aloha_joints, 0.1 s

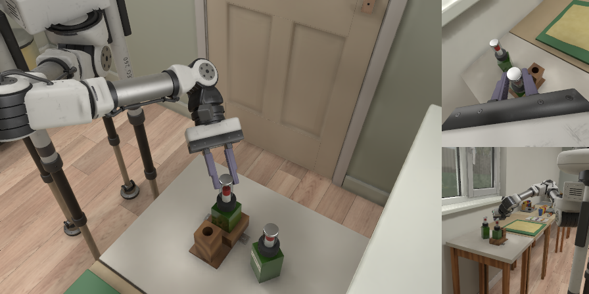R joints 50 110 -90 138 -125 97 115, 704 36 180, 72 -33 -60, -42 -91 -1, 28. Torso joints 593. Base. Camera 1055 -293 780, -51 47 -72, 68 73 -1
[0.876, 1.919, -1.565, 2.406, -2.178, 1.694, 2.000, 0.25, 0.593, 0.000, 0.000, 0.000]

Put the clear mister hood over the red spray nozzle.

[0.865, 1.902, -1.605, 2.410, -2.213, 1.692, 2.021, 0.22, 0.593, 0.000, 0.000, 0.000]
